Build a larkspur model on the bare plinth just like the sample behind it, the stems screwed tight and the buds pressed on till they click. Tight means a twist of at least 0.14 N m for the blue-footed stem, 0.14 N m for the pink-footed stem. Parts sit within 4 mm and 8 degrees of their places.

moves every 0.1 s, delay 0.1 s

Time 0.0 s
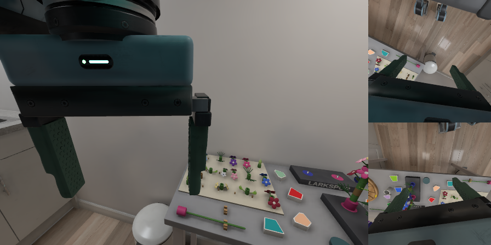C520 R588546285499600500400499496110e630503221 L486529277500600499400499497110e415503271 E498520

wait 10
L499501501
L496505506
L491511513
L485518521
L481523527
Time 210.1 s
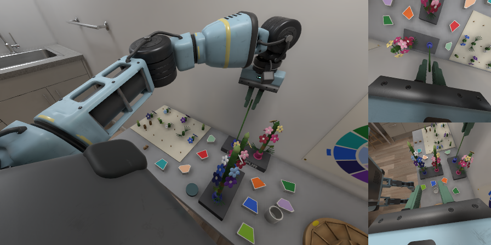C543 R575551275445573540561501580042e618545186 L556574349499600500408499540014e481529337 E544542

L501499500500452500500
L501500500500455500500
L500500500500472500500
L500500500500490500500
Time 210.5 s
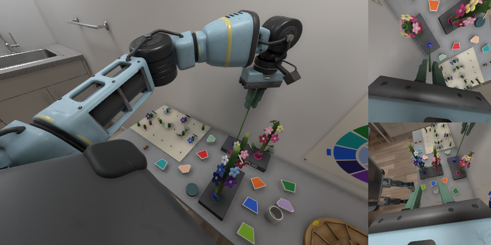C543 R575551275445573540561501580042e618545186 L556574349498600500402498481014e481528336 E544542

hold
L500500500500500500486
hold
hold
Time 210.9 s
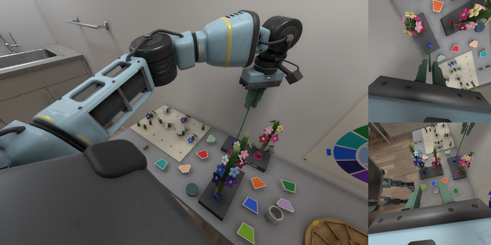C543 R575551275445573540561501580042e618545186 L556574349498600500402498479005e481528336 E544542

hold
L500500500500504500500
L500500500500520500500
L500500500500538500500
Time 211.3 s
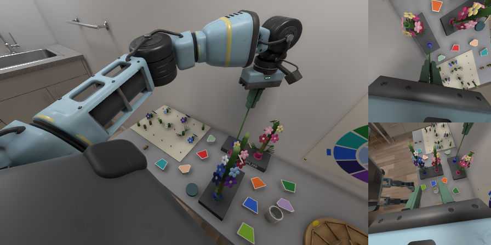C543 R575551275445573540561501580042e618545186 L556574349499600500400499492004e481528336 E544542

L500500500500546500500
L500500500500548500500
L500500500500548500500
L500500500500548500500e500498500
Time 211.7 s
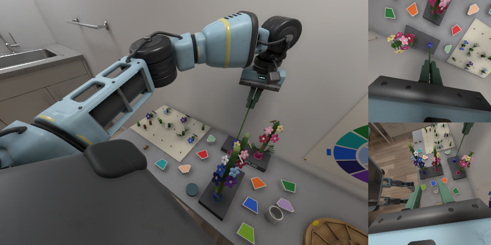C543 R575551275445573540561501580042e618545186 L556574349499600500419499559004e481530337 E544542

L500500500500548500500
L500500500500545500510
L500500500500528501500
hold
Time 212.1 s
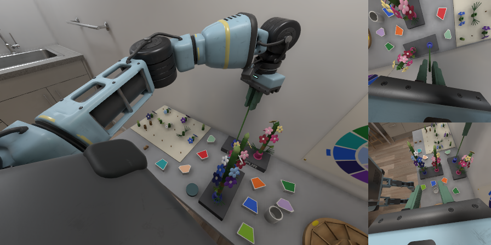C543 R575552276445573540561501580042e618546186 L556574349499600500466500594014e481530337 E544542

L500500500500501500500
L500500500500497500500
L500500500500480500500
L500500500500462500500
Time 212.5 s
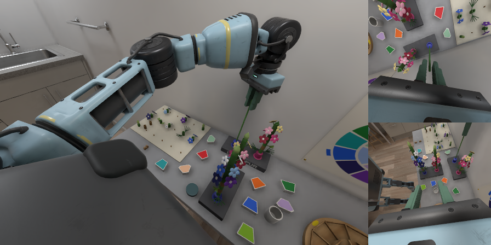C543 R575551275445573540561501580042e618546186 L556574349499600500456500590014e482530337 E544542

L500500500500454500500
L500500500500452500500
L500500500500452500500
L500500500500452500500
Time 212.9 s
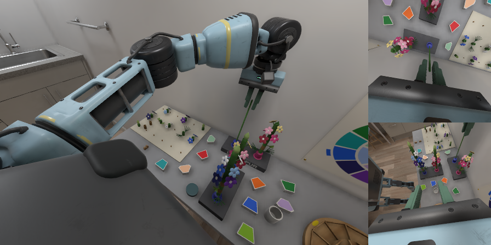C543 R575551276445573540561501580042e618546186 L556574349498600500408499540014e482530337 E544542

L500500500500452500500
Re500500501 L500500500500455499500e499495500
L500500500500472499500
L500500500500490500500
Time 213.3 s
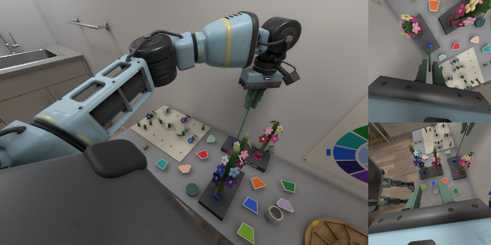C543 R575551275445573540561501580042e618545186 L556574349499600500402499481014e481528336 E544542

hold
L500500500500500500486
hold
L500500500
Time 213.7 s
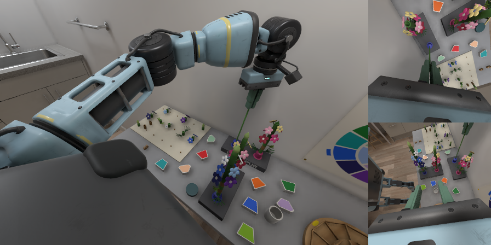C543 R575551275445573540561501580042e618545186 L556574349499600500402499479005e481528336 E544542

hold
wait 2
L500500500500521500500
L500500500500541500500
L500500500500547500500
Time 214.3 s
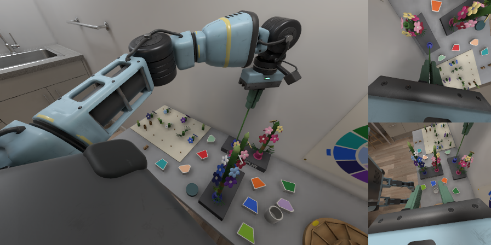C543 R575551275445573540561501580042e618545186 L556574349499600500400499500004e481529336 E544542

L500500500500547500500
L500500500500548500500
L500500500500548500500
L500500500500548500500
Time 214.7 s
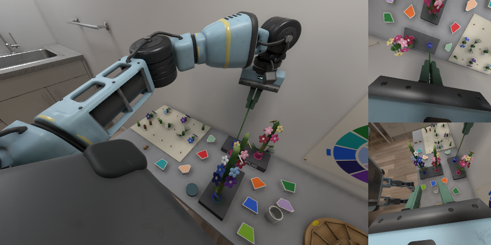C543 R575551275445573540561501580042e618545186 L556574349499600500425499566004e481530337 E544542

L500500500500545500510
L500500500500528500500
L500500500500510500500
hold
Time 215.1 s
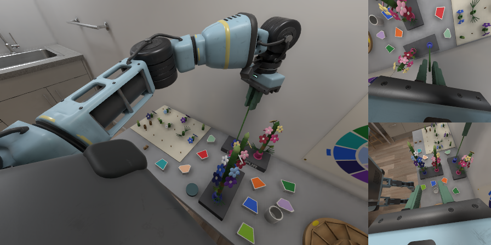C543 R575551275445573540561501580042e618545186 L556574349499600500467500594014e481531337 E544542

L500500500500497500500
L500500500500480500500
L500500500500462500500
L500500500500453500500e499495500
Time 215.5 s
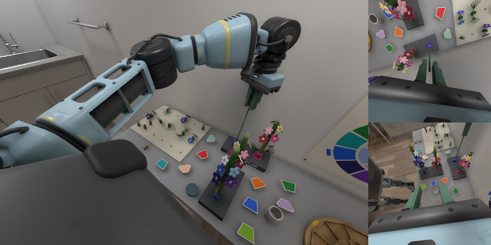C543 R575551275445573540561501580042e618545186 L556574349499600500456500590014e481530337 E544542

L500500500500452500500
L500500500500452500500
L501499500500452500500
L500500500500452500500
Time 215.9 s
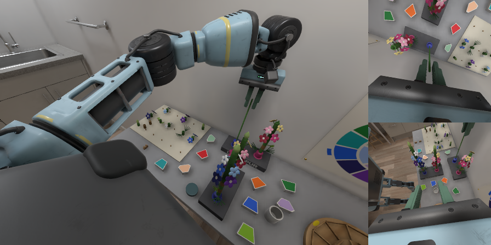C543 R575550275445573541561501580042e618545186 L556573349499600500408499540014e481528336 E544542

L500500500500455500500
L500500500500472500500
L500501500500490500500
hold
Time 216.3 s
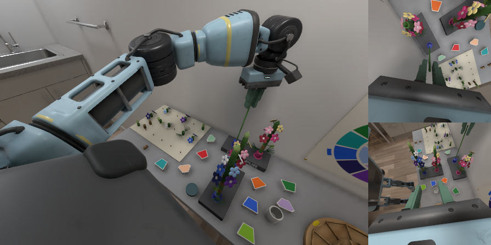C543 R575550275445573540561501580042e618545186 L556573349498600500402498480014e481528336 E544542

L500500500500500500486
hold
hold
hold
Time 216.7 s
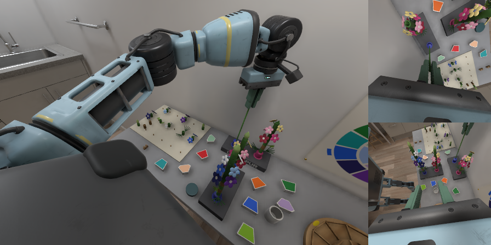C543 R575550275445573540561501580042e618545186 L556573349498600500402498479005e481528336 E544542

L500500500500504500500
L500500500500521500500
L500500500500538500500
L500500500500546500500
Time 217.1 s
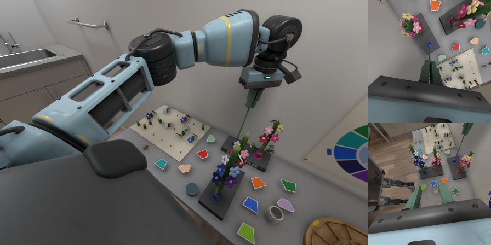C543 R575550275445573540561501580042e618545186 L556573349499600500400499500004e481528336 E544542

L500500500500548500500
L500500500500548500500e500498500
L500500500500548500500
L500501500500548500500
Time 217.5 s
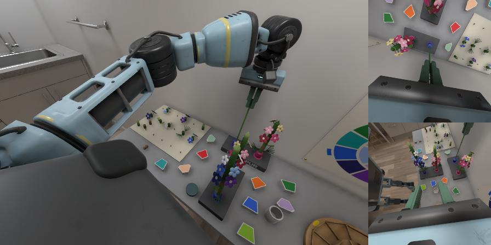C543 R575551275445573540561501580042e618545186 L556574349499600500419499559004e481529337 E544542

L500501500500545500510
L500501500500528500500
hold
hold
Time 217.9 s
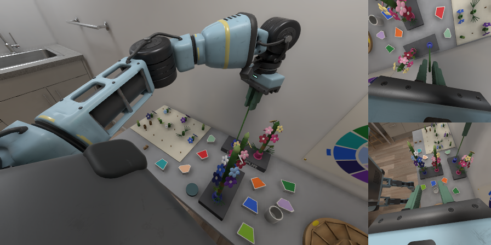C543 R575551275445573540561501580042e618545186 L556574349499600500466500594014e481530337 E544542

L500499500500497501500
L500499500500480500500
L500500500500462500500
L500500500500453500500
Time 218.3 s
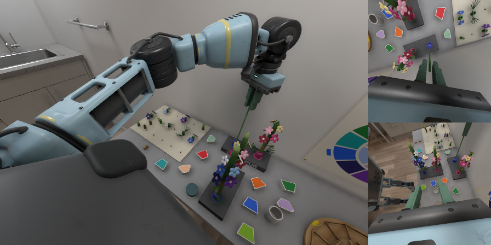C543 R575551275445573541561501580042e618545186 L556574349499600500449500586014e481530337 E544542

L500500500500452500500
L500500500500452500500
L500500500500452500500
L500500500500452500500e499495500
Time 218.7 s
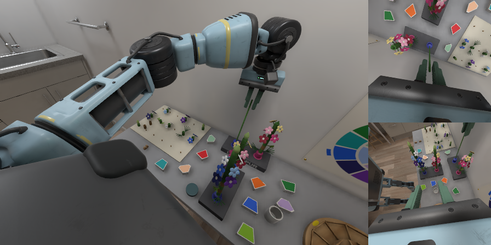C543 R575551275445573540561501580042e618545186 L556574349499600500405499531014e481530337 E544542

L500500500500455500500
L500500500500472499500
hold
L500500500500499500500
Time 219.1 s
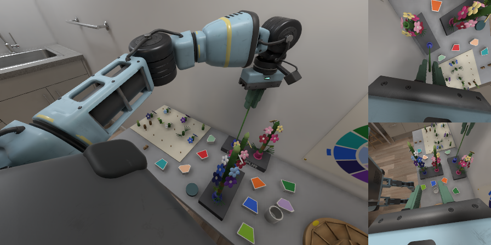C543 R575551275445573540561501580042e618545186 L556574349499600500402499480014e481528337 E544542

L500500500500500500486
hold
L500500500
hold
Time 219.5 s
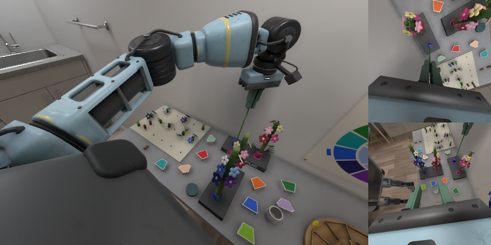C543 R575551275445573540561501580042e618545186 L556574349499600500402499479004e481528337 E544542

L500500500500504500500
L500500500500520500500
L500500500500538500500
L500500500500546500500
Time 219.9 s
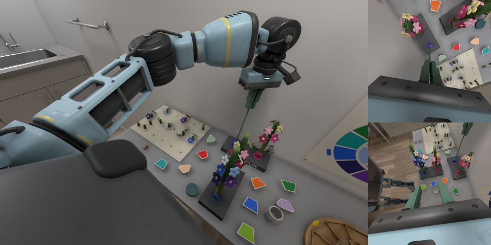C543 R575551275445573540561501580042e618545186 L556574349499600500400499500004e481529337 E544542

L500500500500548500500
L500500500500548500500
L500500500500548500500
L500500500500548500500
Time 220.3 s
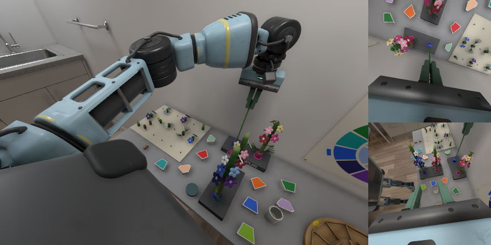C543 R575551275445573540561501580042e618545186 L556574349499600500425499566004e481530337 E544542

L500500500500545500510
L500500500500528500500
L500500500500510500500
hold
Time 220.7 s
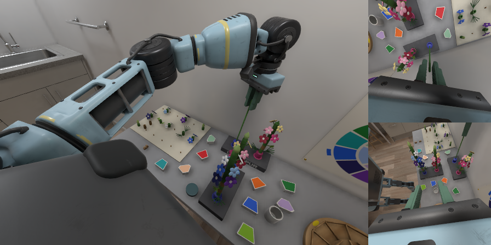C543 R575551275445573540561501580042e618545186 L556574349499600500467500594014e481531337 E544542

L500500500500497500500
L500500500500480500500
L500500500500462500500e500494500
L501500500500453500500
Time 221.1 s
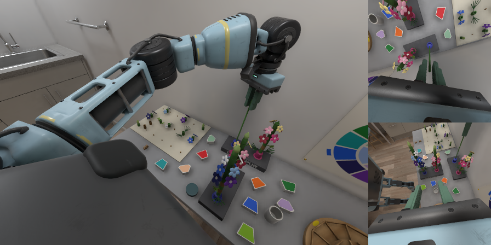C542 R575551275445573541561501580042e618545186 L556574349499600500449500586014e481530337 E544542

L500500500500452500500
L500499500500452500500
L500500500500452500500
L500500500500452500500
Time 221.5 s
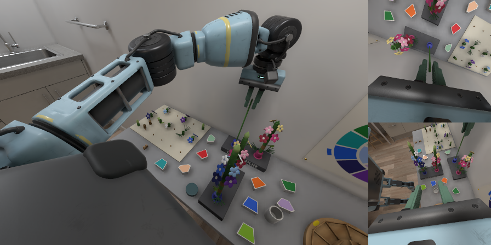C543 R575550275445573541561501580042e618545186 L556573349499600500405499531014e481528336 E544542

L500500500500456500500
L500500500500472500500
hold
hold
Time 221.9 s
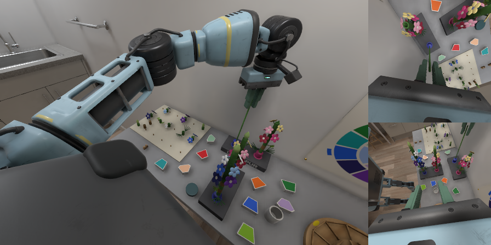C543 R575550275445573540561501580042e618545186 L556573349498600500402498480014e481528336 E544542

L500500500500500500486
hold
hold
hold
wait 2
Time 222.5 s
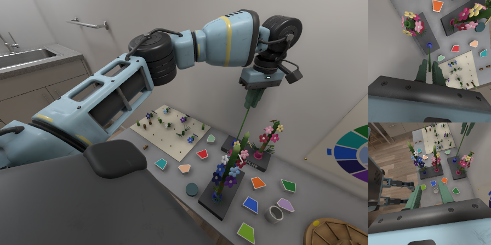C543 R575550275445573540561501580042e618545186 L556573349499600500402498480006e481528336 E544542

hold
hold
L500501500500503500500
L500501500500520500500
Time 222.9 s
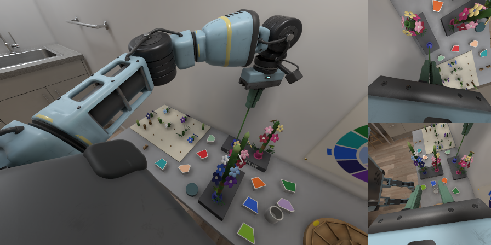C543 R575550275445573540561501580042e618545186 L556573349499600500402499481004e481528336 E544542

L500501500500538500500
L500501500500547500500
L500501500500548500500
L500501500500548500500
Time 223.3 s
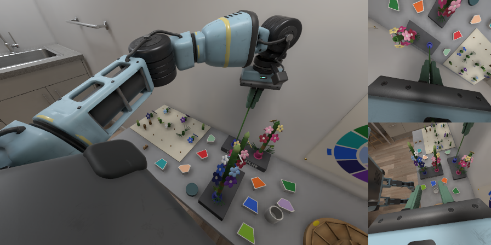C543 R575550275445573540561501580042e618545186 L556573349499600500410499543004e481529337 E544542

L500501500500548500500e500498500
L500501500500548500500
L501501500500545500510
L500501500500528501500
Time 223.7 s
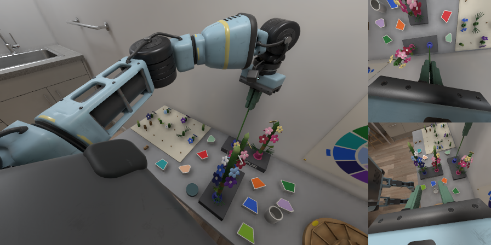C542 R575552276445573540561501580042e618546186 L556575349499600500459500591014e481530337 E544542

L500499500500510500500
hold
L500499500500497500500
L500500500500480500500
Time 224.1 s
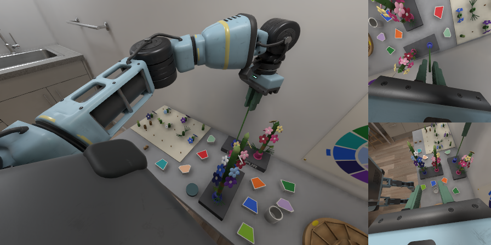C543 R575551275445573540561501580042e618546186 L556575349499600500466500594014e481530337 E544542

L501500500500462500500
L500500500500453500500
L500500500500451500500
L500500500500452500500
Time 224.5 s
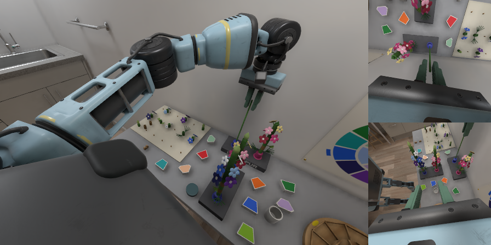C543 R575551276445573540561501580042e618546186 L556575349499600500417499555014e481530337 E544542

L500500500500452500500
L500500500500452500500
L500500500500455500500
L500500500500472500500
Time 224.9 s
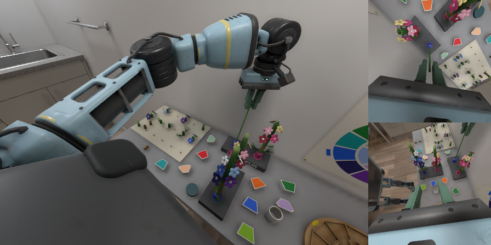C543 R575551276445573540561501580042e618546186 L556575349499600500401499488014e481530337 E544542

L500501500500490500500
hold
L500500500500500500486
hold
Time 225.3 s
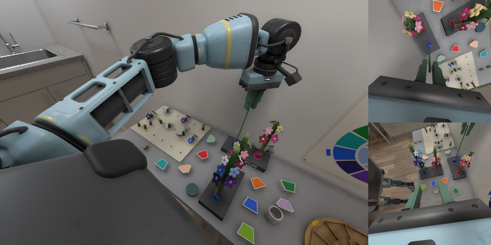C543 R575551276445573540561501580042e618546186 L556575349499600500402498479014e481530337 E544542

hold
L500500500
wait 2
L500500500500520500500e499497500
L500500500500540500500
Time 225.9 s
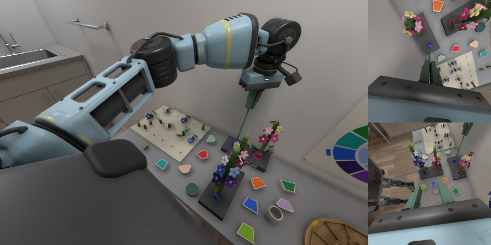C543 R575551275445573540561501580042e618546186 L556575349499600500402499483004e481529337 E544542

L500500500500547500500
L500500500500547500500
L500500500500547500500
L500500500500543500500
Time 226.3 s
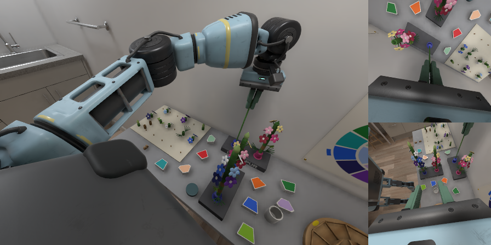C543 R575551275445573541561501580042e618545186 L556574349499600500413499550004e481530337 E544542

L500500500500527500500
L500500500500510500500
hold
hold
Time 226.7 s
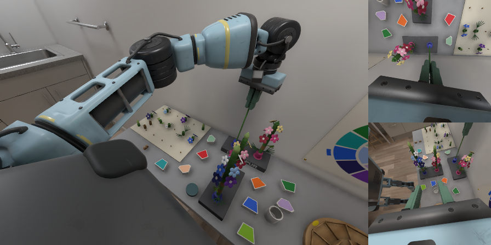C543 R575551275445573540561501580042e618545186 L556574349499600500434500575004e481530337 E544542

L501500500500500500516
hold
hold
hold
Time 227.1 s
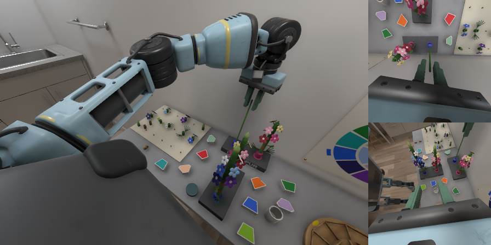C543 R575551275445573540561501580042e618545186 L556574349499600500434500576020e481530337 E544542

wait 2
L499492500
L499482500500499500520
L500474499499498500500
L499474498498495499500
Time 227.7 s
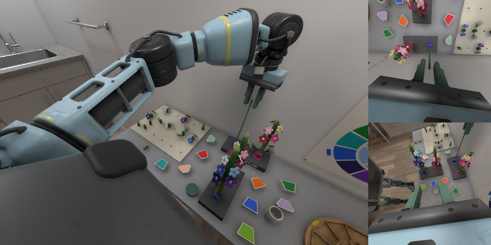C543 R575551275445573540561501580042e618545186 L556569349499600500434500575036e482527336 E544542

L497486496496490498500
L496501495495485497500
L496510494494483497500
L496511494494482497500
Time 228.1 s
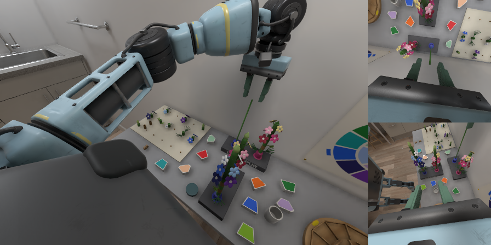C543 R575551275445573541561501580042e618545186 L555565347503600494422506562040e478527337 E544542

L495512494494482497500
L496511494494483496500e481505508
L496512494494483496500e483508508
L496512494493483496500e483511508
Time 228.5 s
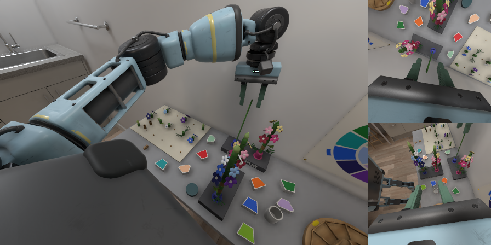C542 R575551275445573541561501580042e618546186 L553570345511599487409515539040e471531341 E544542

Re500498500 L495513495493483496500e482511507
L496510495494482496500
L496511495494482496500
L496515495494483497500
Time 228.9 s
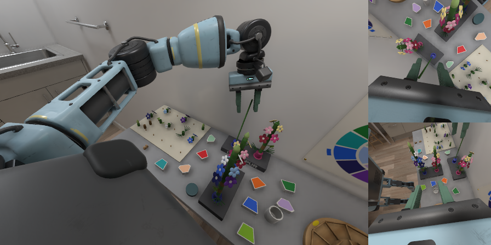C542 R575551275445573541561501580042e618545186 L551575342520596483403522511040e463535344 E544542

L497512496494483496500
L497512497494483496500
L497512497494483496500
L497512497494483497500
